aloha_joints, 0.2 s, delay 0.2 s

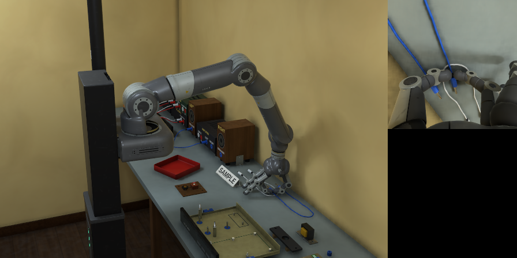R joints 4 71 13 80 -30 40 -156, 648 61 807, -6 2 -100, -96 29 6, 3, tips 0 -13 158, 30 124 157, 0 13 160, -30 125 157. Torso joints 921. Base. Camera -289 -1683 1860, 29 89 -36, 95 -31 0
[0.065, 1.234, 0.227, 1.401, -0.529, 0.702, -2.719, 0.02, 0.000, -0.013, 0.158, 0.030, 0.124, 0.157, 0.000, 0.013, 0.160, -0.030, 0.125, 0.157, 0.921, 0.000, 0.000, 0.000]

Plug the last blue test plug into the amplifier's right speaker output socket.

[0.068, 1.213, 0.230, 1.417, -0.530, 0.709, -2.720, 0.00, 0.000, -0.013, 0.157, 0.030, 0.117, 0.163, 0.000, 0.007, 0.157, -0.030, 0.117, 0.164, 0.921, 0.000, 0.000, 0.000]
